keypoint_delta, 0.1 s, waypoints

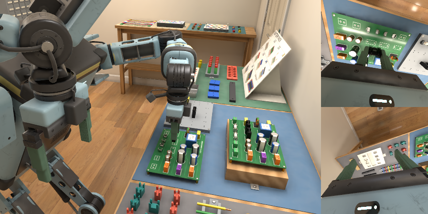R -166 305 384, 0 100 0, 33 0 94, 110. L 59 493 738, 0 100 1, 22 -1 97, 33. Base. Camera 1423, 1 47 88, 100 -2 0

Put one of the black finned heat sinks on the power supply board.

R500500500 L496511491498501494500501505 B500500500
